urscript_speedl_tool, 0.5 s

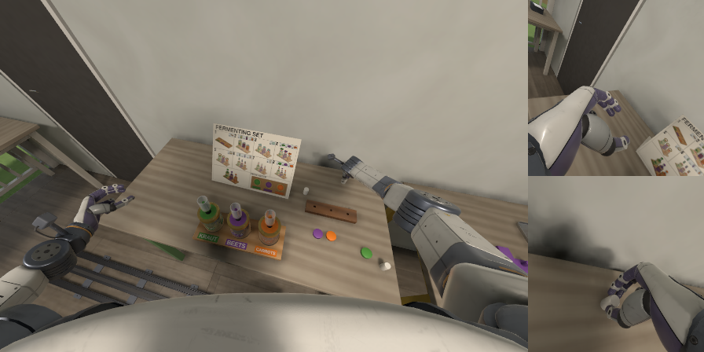R 425 731 560, 2 100 3, 68 -4 73, 17, tips 15 29 124, 24 59 126, 6 62 125, -10 40 63, -21 39 57. L -461 494 312, 56 34 75, 80 0 -60, 45, tips 15 -17 125, 23 -77 125, 6 -76 125, -10 -40 66, -22 -39 60. Base. Head 0 52. Camera 769, 0 79 62, 100 0 0

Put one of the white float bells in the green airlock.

speedl(in_tool([0.015, -0.028, -0.042, 0.00, 0.00, -0.11]), a=5) # right
rq_move(249) # right
set_thumb([0.000, 0.000, 0.000]) # right
set_index([0.000, 0.000, 0.000]) # right
set_middle([0.000, 0.000, 0.000]) # right
set_ring([0.000, 0.002, -0.003]) # right
set_little([-0.001, 0.003, -0.004]) # right
speedl(in_tool([0.000, 0.000, 0.000, 0.00, 0.00, 0.00]), a=5) # left
rq_move(137) # left
set_thumb([0.000, 0.000, 0.000]) # left
set_index([0.000, 0.000, 0.000]) # left
set_middle([0.000, 0.000, 0.000]) # left
set_ring([0.000, 0.000, 0.000]) # left
set_little([0.000, 0.000, 0.000]) # left
set_base([0.000, 0.000, 0.000])
set_head([0.00, 0.00])
